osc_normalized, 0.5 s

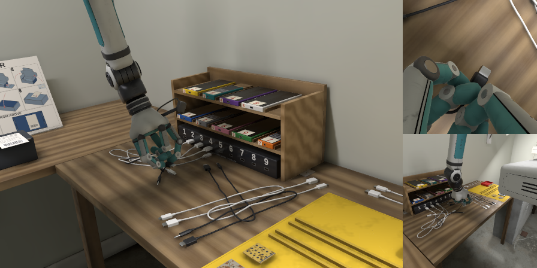R 513 56 54, 18 -41 -89, -98 -3 -18, 14, tips 0 -14 132, -21 7 91, 10 14 131, 13 0 116, 11 -10 115. Base. Camera 159 -779 459, 45 82 -34, 86 -50 -7

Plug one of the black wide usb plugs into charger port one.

[0.081, 0.133, 0.010, 0.008, -0.007, 0.542, 1.00, 0.000, 0.000, 0.000, 0.000, 0.000, 0.000, 0.000, 0.000, 0.000, 0.000, 0.000, 0.000, 0.000, 0.000, 0.000, 0.000, 0.000, 0.000]
